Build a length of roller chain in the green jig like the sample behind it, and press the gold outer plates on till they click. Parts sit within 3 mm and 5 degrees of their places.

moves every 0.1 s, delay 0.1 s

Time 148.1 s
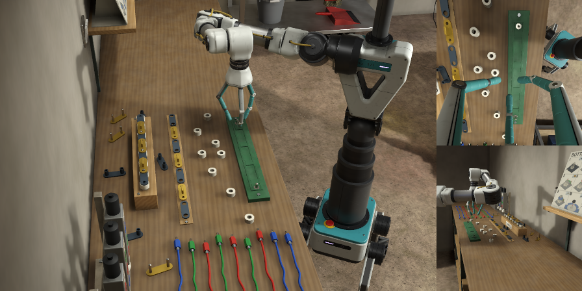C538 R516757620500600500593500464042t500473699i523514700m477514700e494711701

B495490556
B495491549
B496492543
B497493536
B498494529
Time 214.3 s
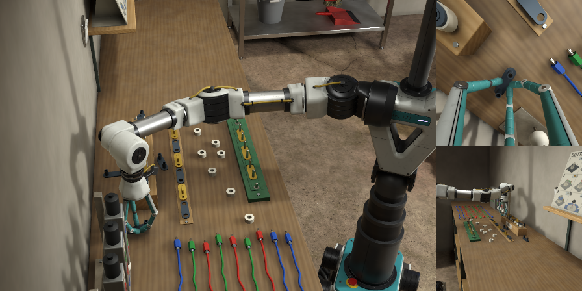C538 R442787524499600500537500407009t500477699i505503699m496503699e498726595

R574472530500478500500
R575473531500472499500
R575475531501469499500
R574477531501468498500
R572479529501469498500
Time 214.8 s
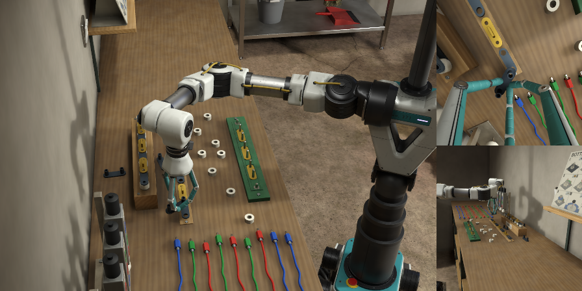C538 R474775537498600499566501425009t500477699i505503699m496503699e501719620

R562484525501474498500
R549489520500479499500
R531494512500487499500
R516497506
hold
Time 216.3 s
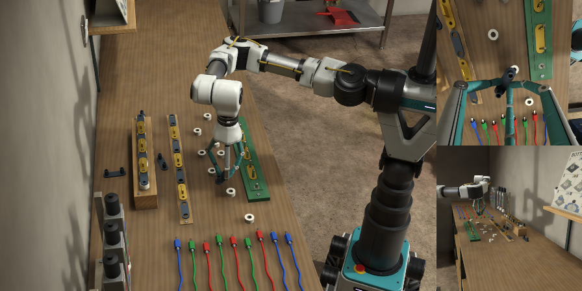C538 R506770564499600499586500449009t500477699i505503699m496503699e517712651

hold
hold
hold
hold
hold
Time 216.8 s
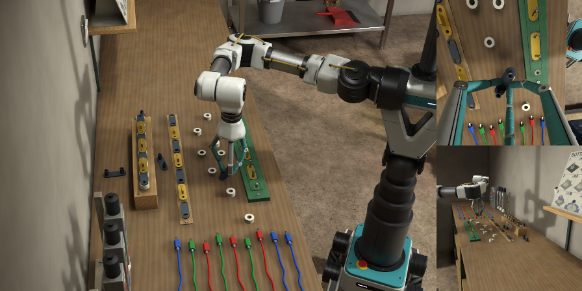C538 R509771569500600500586500449009t500477699i505503699m496503699e520712656

hold
hold
hold
hold
R516498506500489500500
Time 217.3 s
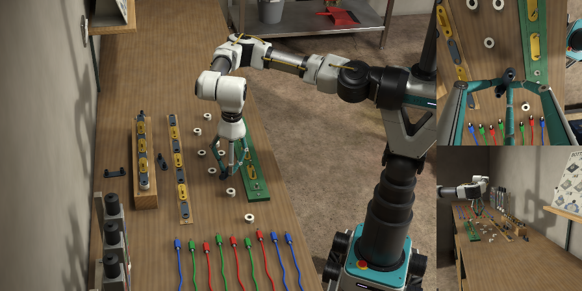C538 R509771569499600500586500449009t500477699i505503699m496503699e521712656

R531499512500476500500
R550504519500461500500
R560510523501453500500
R556515521501456499500
R543515516501466499500
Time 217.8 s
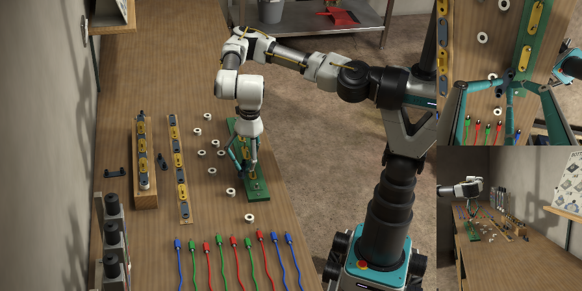C538 R524773575499600500599501490009t500477699i505503699m496503699e524708662

R526511510500480499500
R513505505500490499500
hold
hold
hold
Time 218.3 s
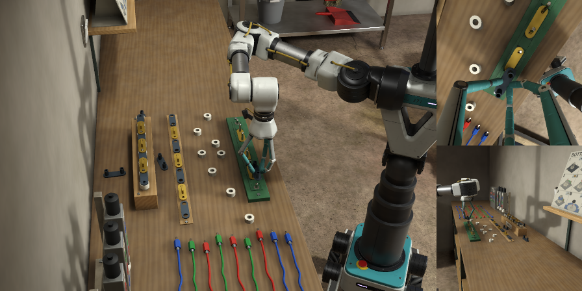C538 R533777578500600500599500514009t500477699i505503699m496503699e527706667

hold
hold
R501499500
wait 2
R500499499
R499499499500498500500
R499500499
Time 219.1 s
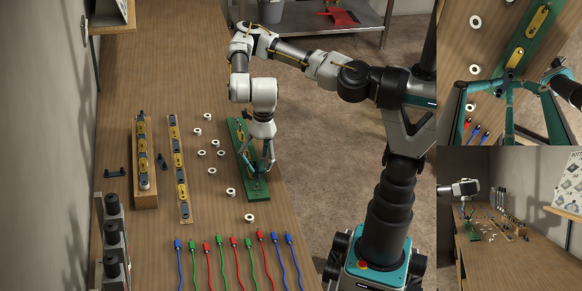C538 R533777578500600500599500514009t500477699i505503699m496503699e527706667

R500502500500498500500
R501504500
R501505500
R501505500
R501505500
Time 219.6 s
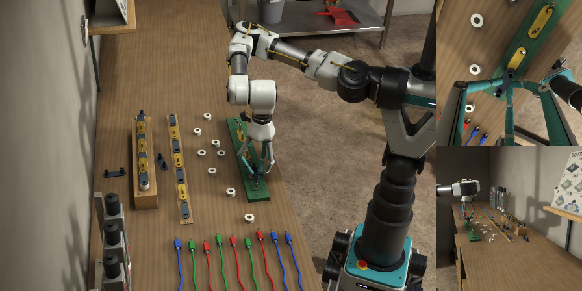C538 R532779578500600500599499516009t500477699i505503699m496503699e526706666

R501505500
R501505500
R501505500e501502502
R502506500e501502502
R502506500e501502502
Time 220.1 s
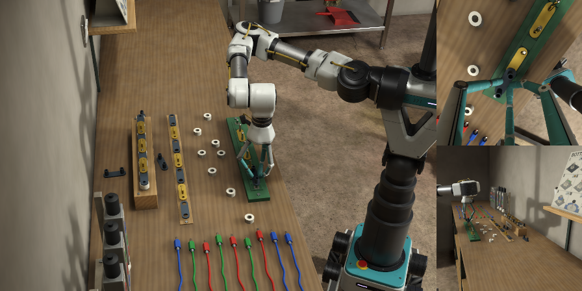C538 R532781578500600500599500516009t500478699i504503699m497503699e526706666

R502506500
R501505500
R501498500
R501498500
hold
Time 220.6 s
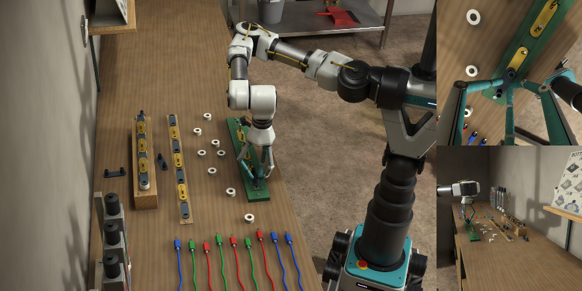C538 R532783578500600500599500516009t500478698i505503699m497503699e526707666

hold
hold
hold
hold
R501500500
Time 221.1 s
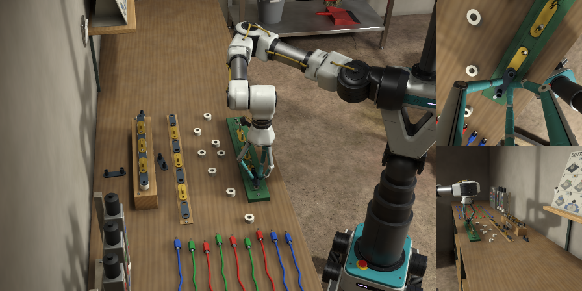C538 R532783578500600500599500516009t500478698i505503699m497503699e526707666

R501501499
R501502500
R501503501
R501504501
R500505501
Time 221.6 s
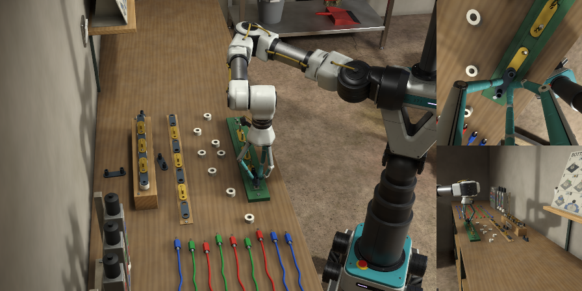C538 R532783578500600500599500516009t500478698i505504699m497504699e526707666

R500503500
R501503499
R501503499
R501503499
hold
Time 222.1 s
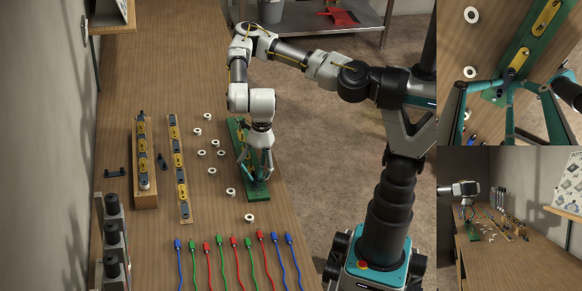C538 R532785578500600500599499516009t500478698i505504699m497504699e526707666

R501500500
hold
hold
R501500500t500512497i485490493m515489492
Rt500507498i495496496m505495495
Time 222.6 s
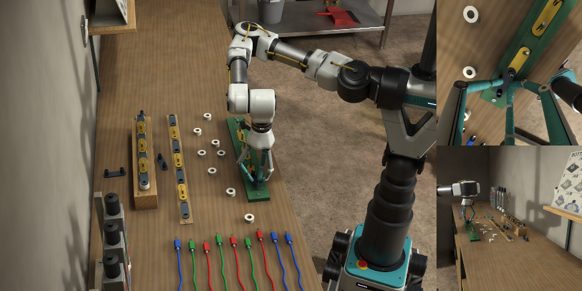C538 R532786578500600500599500516009t500478698i505504699m497504699e526707666

R501499500t500499500i510505499m489505499
R501497500t500495501i519510500m480510500
R502495500t500493502i518509502m480510502
R502492500t500493502
R502489500t500498501m496502501
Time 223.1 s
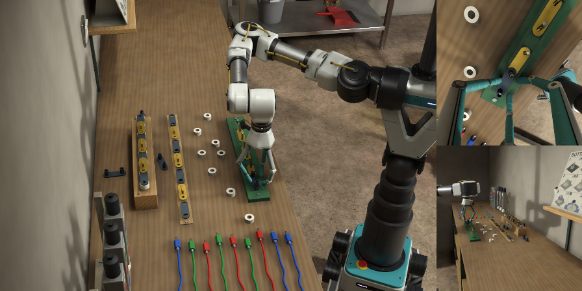C538 R532785578500600500599500516039t500473700i522513699m478513699e526707666

R501484500
R499471501500501500500m500499500
R493460502500503500500
R472463504500511500500
R448476507500520500500e504498506
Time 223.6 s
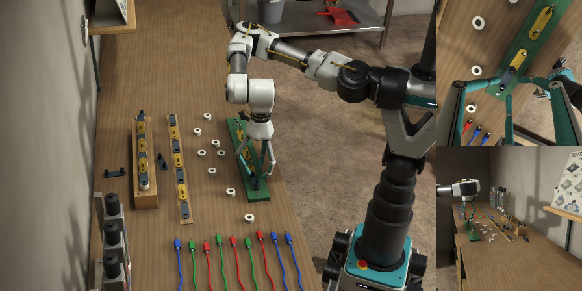C538 R531777578500600500599500515043t500472700i523513700m476514700e527707666

R429489510500527501500e503499504
R422497512500529501500
R421500512500530501500
R422501511500530501500
R423503511500529501500
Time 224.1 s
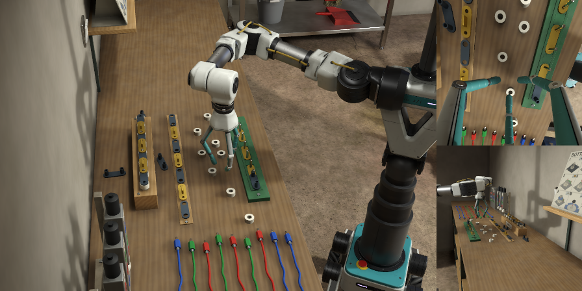C538 R504772581501600500598499481043t500472700i523513700m476513700e527706667

R426504510500528501500
R439506509500523502500
R455507507500518502500
R475505504
R489501502500505501500
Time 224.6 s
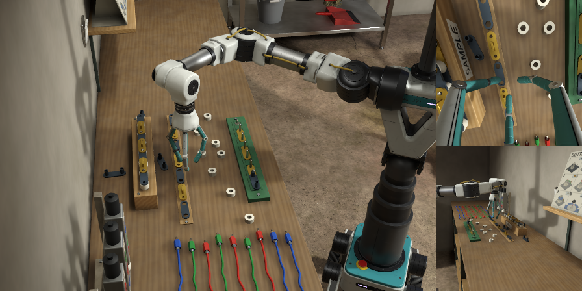C538 R475774585501600500585499447043t500472700i523513700m476513700e523709661

R498499501
hold
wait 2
R502498502 B500499501
R503498506500501500500 B501498504
R504499511500502500500e504498507 B501497507
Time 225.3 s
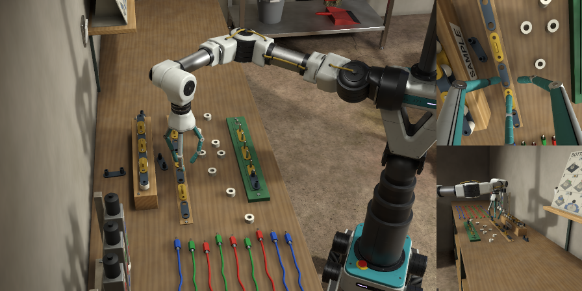C538 R472775585500600500582500443043t500472700i523513700m476513700e522709660

R504499516500503500500e506498511 B501496510
R506499520500503500500 B502494513
R507498524500504500500 B503493516
R507499527500504500500 B503493518
R508499531500505500500 B503492520
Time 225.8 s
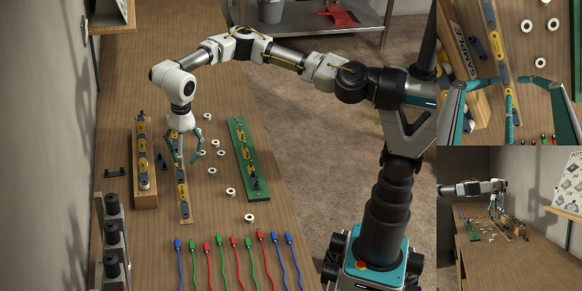C538 R472775584500600500582500443043t500472700i523513700m476513700e521707660

R510497534500505500500 B503491521
R510498536500506500500 B503491522
R510499537500506500500 B503491523
R511498538500506500500 B504490524
R511498538500506500500e521492527 B504490524
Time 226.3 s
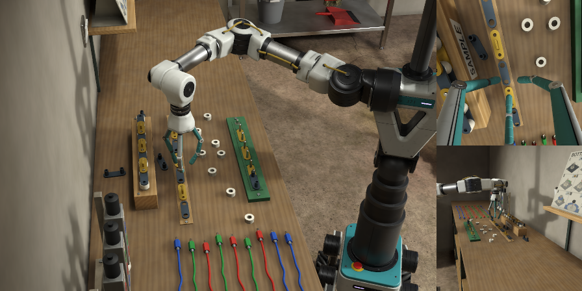C538 R472775584500600500582500443043t500472700i523513700m476513700e520701660

R510498538500506500500e521494527 B503490523
R509499537500506500500e520495525 B503491522
R510498536500505500500e519494523 B503491521
R509499532500505500500e518495521 B503492519
R509499529500504500500e516497519 B503492517
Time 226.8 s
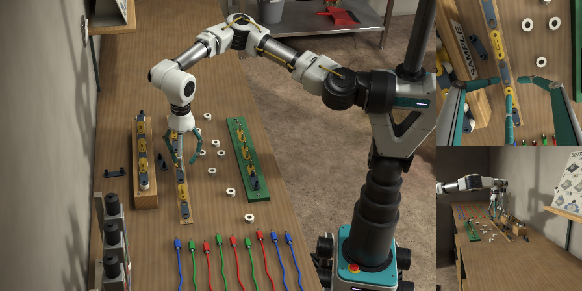C538 R472775584499600500582500443043t500472700i523513700m476513700e519697661

R507498526500504500500 B503494515
R507498522500503500500 B502495513
R506498518500503500500 B501496510
R505498514 B501497507
R503499510 B501498504
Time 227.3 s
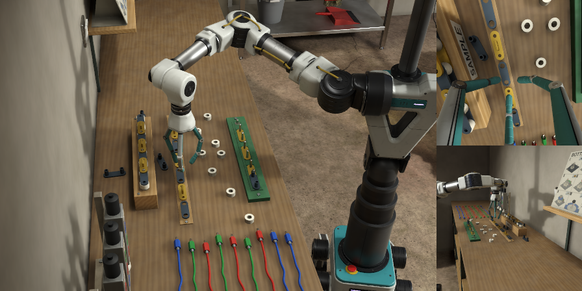C538 R472775584499600500582500443043t500472700i523513700m476513700e519695662

hold
hold
hold
hold
R495486501500503500500
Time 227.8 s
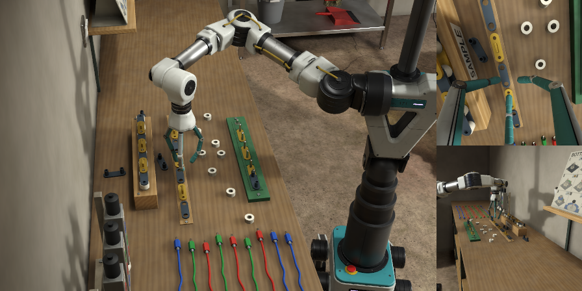C538 R472775586499600500582500443043t500472700i523513700m476513700e520695662

R485474502500506500500
R466465504500513500500
R448464505500520500500e482496475
R433468507500526500500e475500466
R426474508500529500500e471503459
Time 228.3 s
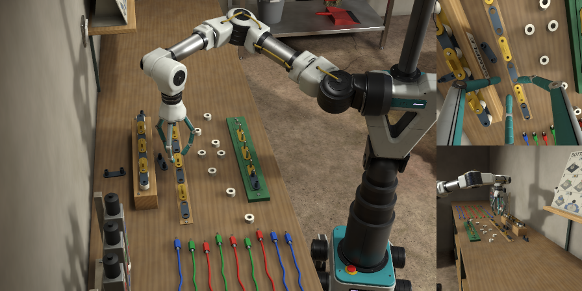C538 R463766587500600500575500433043t500472700i523513700m476513700e518692658

R423482509500530500500e469506453
R422491509500531501500e467511446
R423505509501530501500e466518438
R428520509501528501500e467529434
R445541508501522501500
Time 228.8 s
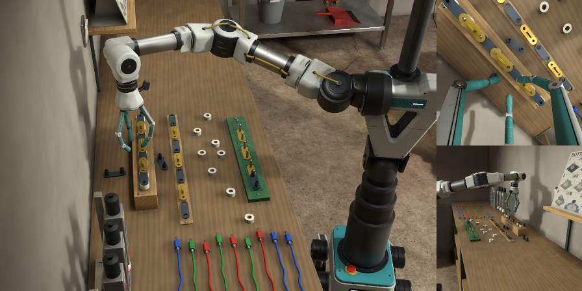C538 R431759590501600499540499409043t500472700i523513700m476513700e506695639

R464555506501516501500
R482555504
R493544502
R500527501500501502500
hold
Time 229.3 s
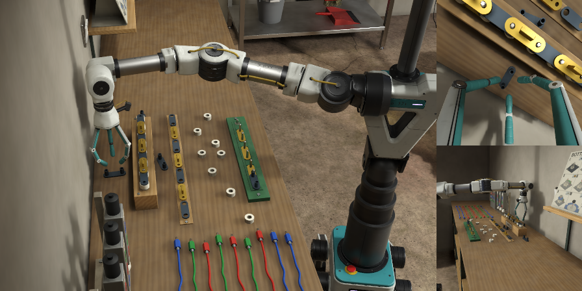C538 R415777592502600500520500402043t500472700i523513700m476513700e499706625

hold
hold
hold
hold
R501509500t500504499i496498499m504498499
R501518500500499500500t500509497i491495497m510495497
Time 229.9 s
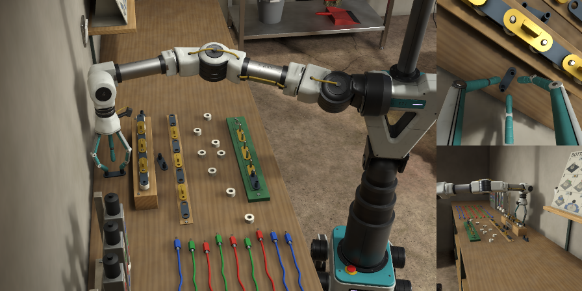C538 R414782592500600500519500402043t500472700i523513700m476513700e499706626

R501523499t500504499i497498499m504498499
R501521500t500499501i502501501m498501501
R502515500
R502510501m497502501
Rt500499500
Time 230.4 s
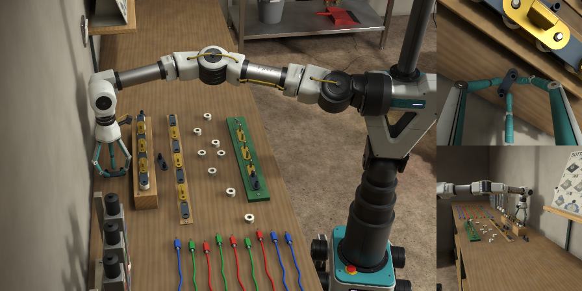C538 R414790591500600500520500402036t500475700i521512699m479512700e498709625

hold
hold
hold
Rt500506500i496498500m504498500
hold
Rt500506500i495497500
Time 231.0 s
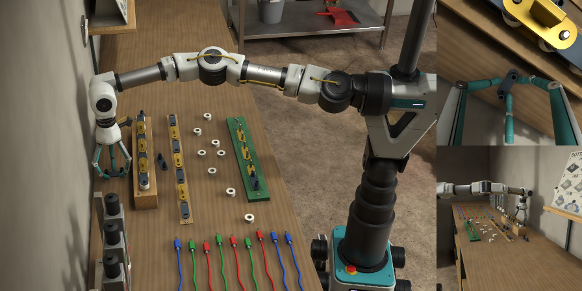C538 R414791591500600500520500402036t500476700i521512700m478512700e498709625

Rt500501500i496497500m504497500
Ri495497500m504497500
Ri495497500m504497500
Ri495497500m505497500
R502500501i495496499m505497499
Ri495496499m505496499
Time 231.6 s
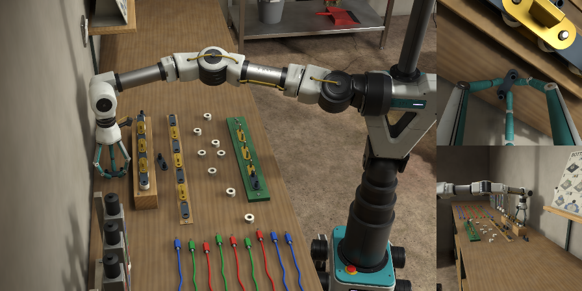C538 R414791591500600500520500402026t500478700i515510700m484510700e498709625

Ri495496499m505496499
Ri495496500
Rm504497500
Ri495496500m504497500
Ri495495499m504497500
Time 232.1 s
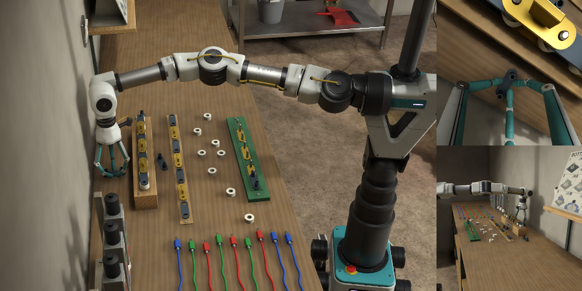C538 R414791591500600500520500402020t500477700i510507700m490507699e498709625

Ri494495499m504496500
Ri494495499m504496500
Rt500503499m505496499
Ri495495499m505496499
Rt500509498i493494497m507495497
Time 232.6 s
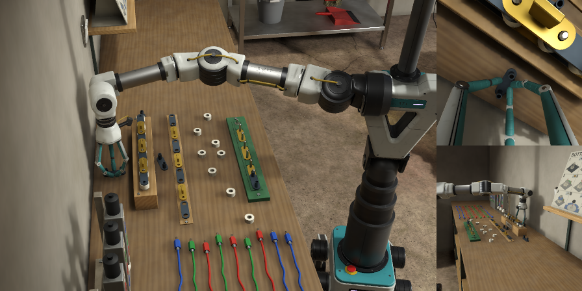C538 R414791591500600500520500402014t500475701i506505700m493505700e498709625

Rt500511497i491493495m509494495
R502499500t500511497i491493495m509494495
R502496500t500510497i490492495m510493495
R502487501t500510497i488491494m511492495
R502474501t500512497i487491494m512491494
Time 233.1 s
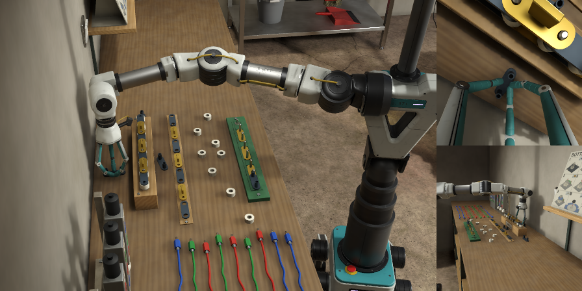C538 R414791591500600500520500402010t500479699i504505700m495504699e498709625

R504457502t500513496i486490493m514490493
R507442502500498501500t500514496i485489492m515490493
R516434502500495501500t500515495i483488491m516489492e504481507
R530433503500489500500e511477521
R545442505500483500500i484488492
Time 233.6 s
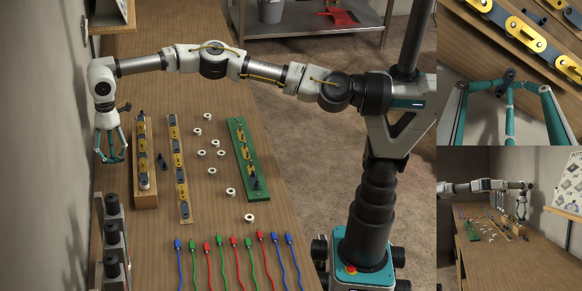C538 R415774591500600500522500402009t500479699i504504699m496504699e500703627

R560457507500478500500t500515496
R570475508500474500500
R575491508499472499500e532491554
R576504508499471499500e532499551
R576514508500471498500e531505546
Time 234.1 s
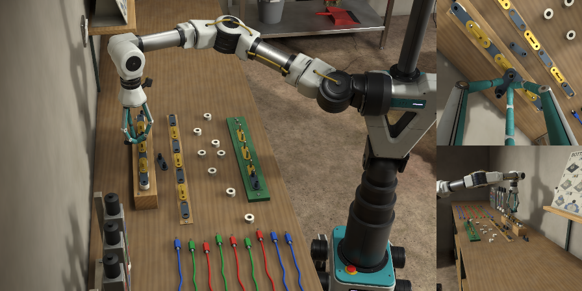C538 R438758594498600501550501414009t500479699i504504699m496504699e511692649

R572523508500472498500
R566532507500474498500
R552536505500480498500
R534536503500487499500
R518527501e502512507
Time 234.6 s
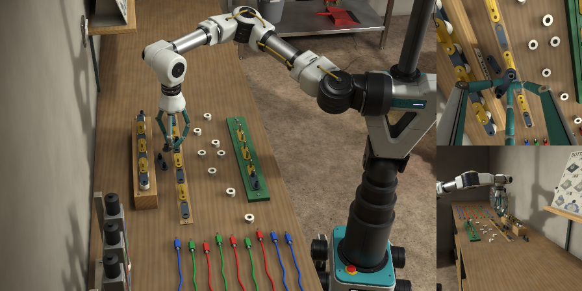C538 R464766597499600500577501437009t500479699i504504699m496504699e524694666

R507516500
hold
hold
hold
hold
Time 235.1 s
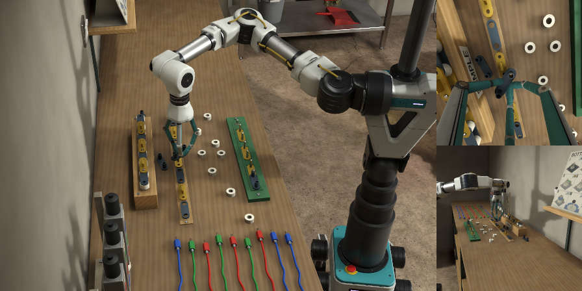C538 R470775598499600500582501443009t500479699i504504699m496504699e525696669

hold
hold
R502498499
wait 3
R501499499
R501499498
R501499495500499500500 B499500498
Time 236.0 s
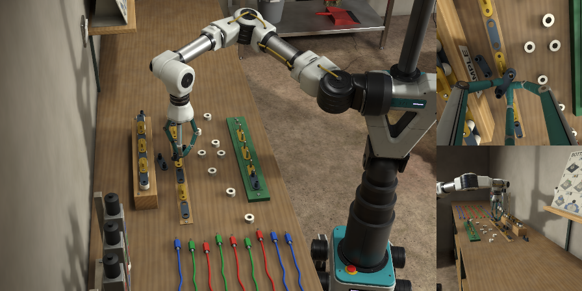C538 R470775597500600500582501443009t500479699i504504699m496504699e525696669

R501498492 B498499495
R502498488499498500500 B497499493
R502499485 B496499492
R502499480500498500500 B495499491
R503498476500497500500 B494499489
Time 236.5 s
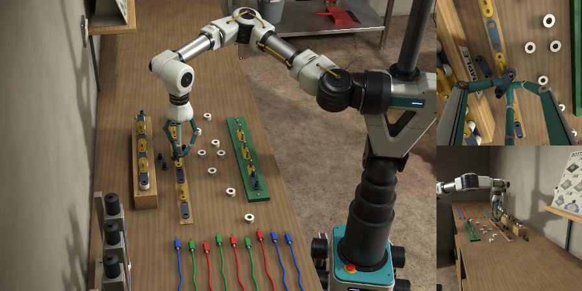C538 R470775598500600500582500443009t500479699i504504699m496504699e524696670

R503498473500497500500 B493499487
R503498470500496500500e481506481 B492499486
R504499467500496500500 B492499485
R504499464500496500500 B491498483
R504499461500496500500 B491498481
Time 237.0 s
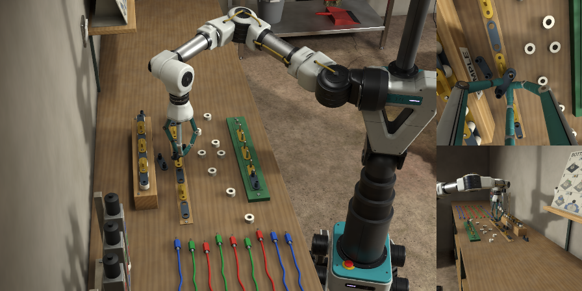C538 R470775598500600500582500443009t500479699i504504699m496504699e521697673

R504498459500495500500 B490498480
R504498456499495501500e475510471 B489498480
R505498453499494501500e474512469 B489498479
R505498452499494501500e473514466 B489498478
R506498450500494500500 B488498476
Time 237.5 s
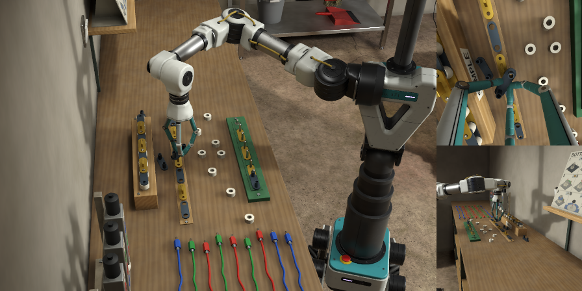C538 R470775599500600500582500443009t500479699i504504699m496504699e515700676

R506499448500494500500 B487498476
R506499448500494500500 B487498476
R506499447500494500500 B487498475
R506498445500494500500 B487498475
R506498446500494500500 B487498475
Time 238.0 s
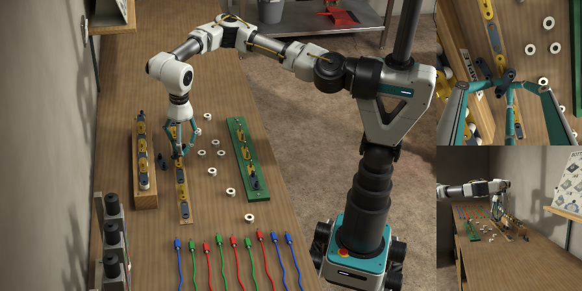C538 R470775599500600500582500443009t500479699i504504699m496504699e510705679

R506498445499494501500 B487498475
R506498445499493501500 B487498475
R506498446499493501500 B488498475
R506498447500494500500 B488497475
R506498447500494500500 B488497476
